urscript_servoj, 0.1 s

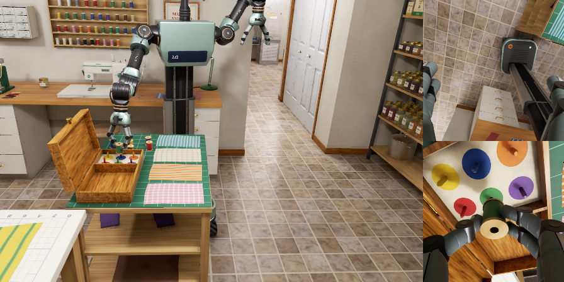R joints 35 21 69 12 -93 -66, 621 -429 975, 18 -12 -98, 53 85 0, 20, tips 0 -20 146, 12 16 146, -12 19 147. L joints 19 147 126 -32 79 -71, 315 326 1371, 0 0 -100, 0 -100 0, 126, tips 0 75 145, 12 -74 147, -12 -74 147. Torso joints 829. Base. Camera 2010 -467 1582, -87 29 -40, 30 95 3
servoj([0.6163, 0.3614, 1.1959, 0.2125, -1.6312, -1.1605]) # right
rq_move(214) # right
set_thumb([0.000, -0.020, 0.146]) # right
set_index([0.012, 0.016, 0.146]) # right
set_middle([-0.012, 0.019, 0.147]) # right
servoj([0.3394, 2.5578, 2.1936, -0.5579, 1.3804, -1.2373]) # left
rq_move(0) # left
set_thumb([0.000, 0.075, 0.145]) # left
set_index([0.012, -0.074, 0.147]) # left
set_middle([-0.012, -0.074, 0.147]) # left
set_torso([0.829])
set_base([0.000, 0.000, 0.0000])

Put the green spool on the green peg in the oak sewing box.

servoj([0.6442, 0.3661, 1.1186, 0.2091, -1.5775, -1.1828]) # right
rq_move(244) # right
set_thumb([0.000, -0.008, 0.142]) # right
set_index([0.012, 0.008, 0.144]) # right
set_middle([-0.012, 0.008, 0.143]) # right
servoj([0.3419, 2.5555, 2.1946, -0.5593, 1.3829, -1.2357]) # left
